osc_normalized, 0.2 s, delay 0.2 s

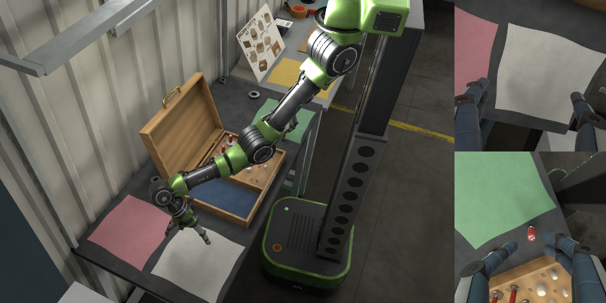R 224 -82 98, 0 0 -100, -85 53 0, 40, tips 0 -29 145, 12 28 146, -12 28 146. L 442 594 105, 0 0 -100, -100 0 0, 126, tips 0 75 145, 12 -74 147, -12 -74 147. Base. Camera 84 1294 1357, 20 -66 -73, -96 -29 0

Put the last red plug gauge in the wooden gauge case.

[0.000, -0.003, -0.014, 0.000, 0.000, 0.000, 0.36, 0.000, 0.000, 0.000, 0.000, 0.000, 0.000, 0.000, 0.000, 0.000, 0.000, 0.000, 0.000, 0.000, 0.000, 0.000, -1.00, 0.000, 0.000, 0.000, 0.000, 0.000, 0.000, 0.000, 0.000, 0.000, 0.000, 0.000, 0.000]
